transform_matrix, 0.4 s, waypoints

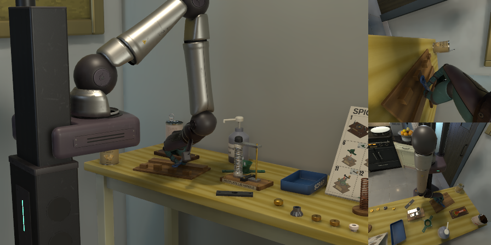R 407 85 806, 53 38 -76, -51 86 7, 3, tips 15 33 124, 16 58 126, 7 44 70, -9 40 62, -21 39 55. Base. Camera -663 -1308 1281, 60 77 -19, 79 -62 0
matrix: -0.677 -0.509 0.532 0.407 -0.349 0.858 0.377 0.085 -0.648 0.069 -0.758 0.806; gripper: 0.003; thumb: 0.015 0.033 0.124; index: 0.016 0.058 0.126; middle: 0.007 0.044 0.070; ring: -0.009 0.040 0.062; little: -0.021 0.039 0.055
base: 0.000 0.000 0.000

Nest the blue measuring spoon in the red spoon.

matrix: -0.747 -0.256 0.613 0.421 -0.152 0.964 0.217 0.108 -0.647 0.069 -0.759 0.835; gripper: 0.000; thumb: 0.016 0.041 0.122; index: 0.017 0.051 0.123; middle: 0.007 0.044 0.067; ring: -0.010 0.041 0.059; little: -0.021 0.040 0.053
